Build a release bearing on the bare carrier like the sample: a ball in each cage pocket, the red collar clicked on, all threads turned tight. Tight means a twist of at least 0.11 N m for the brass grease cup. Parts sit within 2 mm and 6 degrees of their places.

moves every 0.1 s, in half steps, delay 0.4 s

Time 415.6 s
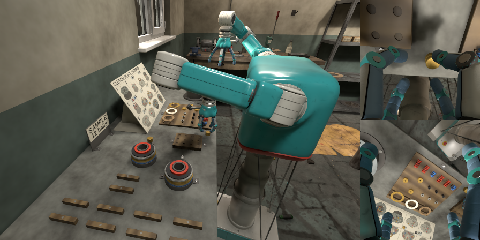C530 R559552510500600500466500406126t500428623i571500623m500571623r429500623e605522561 L533613432500600500433500574045t500529623i530500623m500471623r471500623e492530377

hold
L503514503
L507530505
L505530504
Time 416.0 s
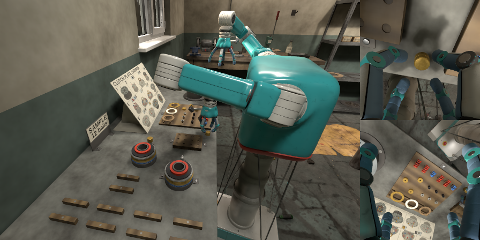C530 R559552510500600500466500406126t500428623i571500623m500571623r429500623e605522561 L535616435500600500426500567045t500529623i530500623m500471623r471500623e494533383

L504520502t500495500i496500500m500504500r504500500
L502508501t500487500i488500500m500512500r511500500
L501502498t500487500i488500500r511500500
Lt500488500i487500500m500512500r512500500
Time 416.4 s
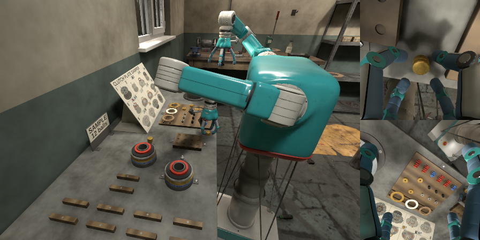C530 R559552510500600500466500406126t500428623i571500623m500571623r429500623e605522561 L535619436500600500426500567045t500529623i530500623m500471623r471500623e494536384

Lt500494500i494500500m500506500r505500500
Lt500499500i494500500m500501500r505500500
Lt500494496i493500496m500509495r507500496
Lt500488493i486500492m500516491r515500492
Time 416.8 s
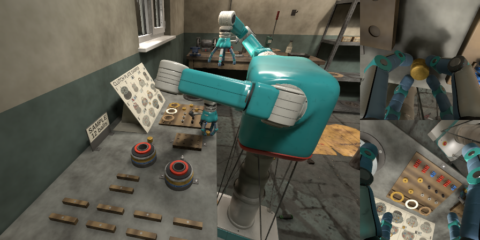C530 R559552510500600500466500406126t500428623i571500623m500571623r429500623e605522561 L535622436500600500426500567024t500517624i520500624m500480623r480500623e494538385

L503496499t500484491i480500488m500522488r520500488
L499482497499498502500t500489495i487500493m500515493r513500493
L495468491499494502500t500490495
L484462471502472501500r513500494
L471464452502448501500
L460470432500432500500e488470418
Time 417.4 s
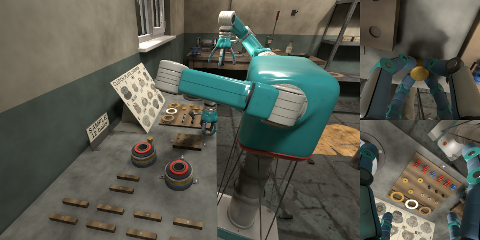C530 R559552510500600500466500406126t500428623i571500623m500571623r429500623e605522561 L536622436500600500426500567019t500515623i515500623m500482623r483500623e494538385

L454476421498422499500t500489495i486500493m500516493r514500493
L453478418500420500500t500490495i487500494m500515493r513500494
L451480417500420500500
L451480417500418500500
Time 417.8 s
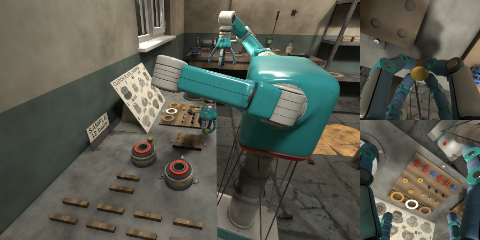C530 R559552510500600500466500406126t500428623i571500623m500571623r429500623e605522561 L532615430500600500414499550019t500515623i516500623m500482623r483500623e492533377

L451480417498418499500e522478390
L453478418498420499500
L452478420499420502500
L456480426499426502500
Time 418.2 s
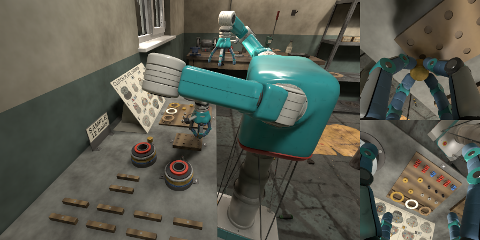C530 R559552510500600500466500406126t500428623i571500623m500571623r429500623e605522561 L522611415500600501400500501019t500515623i516500623m500482623r483500623e490528354

L461484435498436499500
L470486450498454499500
L480490465500470500500
L490494483500486500500
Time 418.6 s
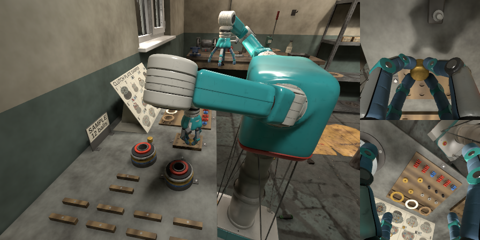C530 R559552510500600500466500406126t500428623i571500623m500571623r429500623e605522561 L509607396500600501422500437019t500515623i516500623m500482623r483500623e496524330

hold
L500496500499500502500
hold
hold
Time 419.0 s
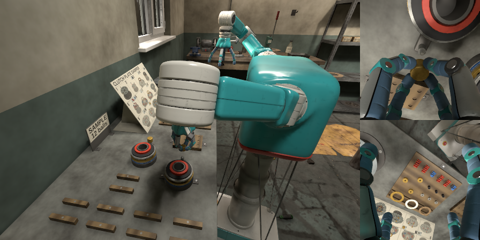C530 R559552510500600500466500406126t500428623i571500623m500571623r429500623e605522561 L502604384500600500450500413019t500515623i516500623m500482623r483500623e503524317

L503510499500488500500
L503524499500478500500
L503530499501480498500e491510511
L503526499501488498500
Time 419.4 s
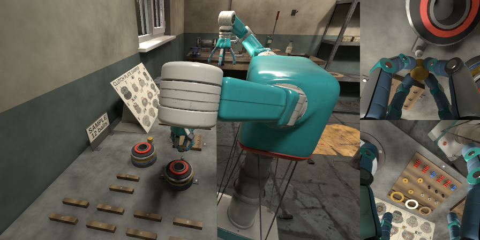C530 R559552510500600500466500406126t500428623i571500623m500571623r429500623e605522561 L502604384500600500452500412019t500515623i516500623m500482623r483500623e504524316

L501520498
L501514498
L503506499
L502500501
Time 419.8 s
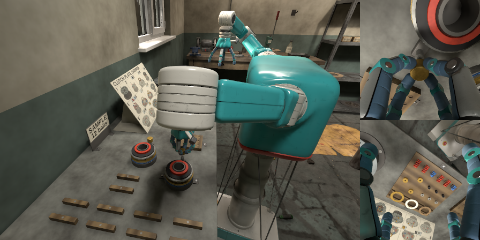C530 R559552510500600500466500406126t500428623i571500623m500571623r429500623e605522561 L502609383500600500462500407019t500515623i516500623m500482623r483500623e503525317

Lt500488494i485500492m499517491r515500492
Lt500490495i487500493m499515493r513500494
L500498500500508500500t500488494i484500491m499518491r516500492
L500498500500546500500t500490495i487500493m499515493r513500494
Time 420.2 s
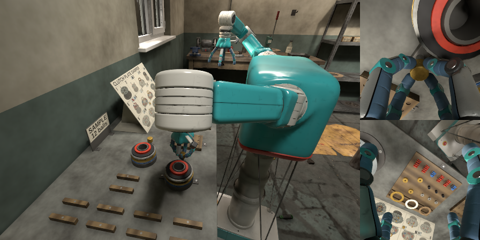C530 R559552510500600500466500406126t500428623i571500623m500571623r429500623e605522561 L502612383501600500464501407019t500515623i516500623m500482623r483500623e502527318

L500498500500590500500m499515493
L502498501500610500500m499515493e498498505
L502498501502612501500m499515493
L502498501502614501500m499515493
L503498499500616500500t500488494i485500492m499517492r515500493e499498502
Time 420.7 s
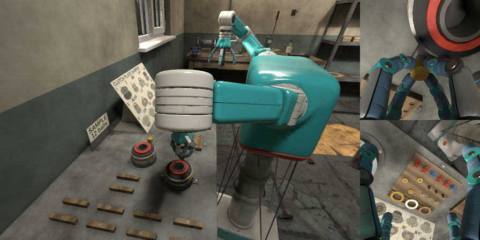C530 R559552510500600500466500406126t500428623i571500623m500571623r429500623e605522561 L502612383501600500458500409019t500515623i516500623m500483623r483500623e502527318

L503498499500614500500t500487493i483500491m499519490r517500491
L503498499501614498500t500488494i486500492m499517491r515500492
L503498499501614498500t500487493i484500491m499518490r517500491e500498500
L503498497500614500500t500486492i482500490m499520489r519500490
